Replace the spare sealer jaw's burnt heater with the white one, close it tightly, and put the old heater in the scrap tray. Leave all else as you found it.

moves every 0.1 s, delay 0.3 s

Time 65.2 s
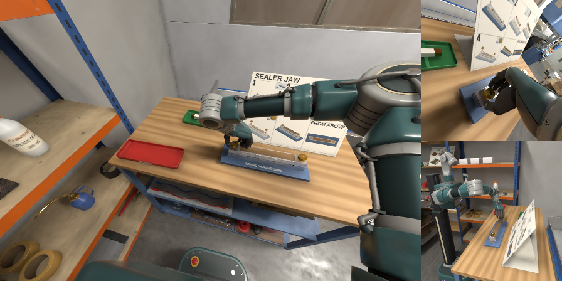C548 R523607340499600501596500530033t515523624i521571625m504571625r487571621l472573609e573533299

R499499499
R500499499500503500500
hold
hold
Rt500503500i500497500m500497500r500497500l501496500
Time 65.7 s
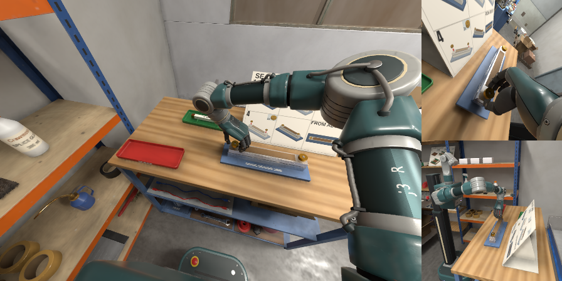C548 R524607340500600501597500477033t515523624i521571625m504571625r487571621l472573609e562531302

R498500499500498500500t500505500i500495500m500495500r500496500l501494500
R498500499500496500500r500496500
R499500499500495500500t500504500i500495500m500495500r500496500l500496500
R499500500500491500500t500501500i500499500m500499500r500496500
R499500500500486500500t500506499i500496499r500495500l500497500
R499500499500477499500t501514496i500492498m501498499
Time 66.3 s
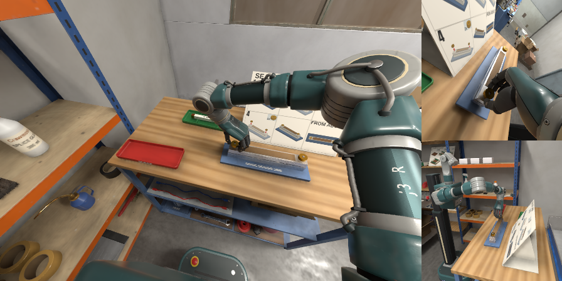C548 R523607340500600501598500479025t515527624i521567626m504567625r487568621l473568609e562531302

R499500499500467499500t502519494i500488496m501496498e511489493
R499499499500455500500
R499499499500447500500t499517495i500486496m500496499r500498500l500498500e527486485
R499499499500442500500m500495499
R499499497500441499500t495516495i499489497m500494498e541491477
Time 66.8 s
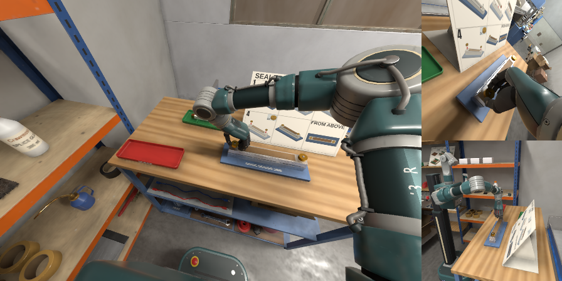C548 R524608340500600500599500511021t517530624i521567626m504565625r487562621l473564609e565528300

R499499496500440500500t492515495i499488497
R499499496500440500500e547501470
R501499495500441500500t488510496i500491497m501491497e546504467
R502499495500443500500t493510496m501494498e539504469
R504499496500451500500t493509497i500493498m501492498r500499500l500499500e527499475
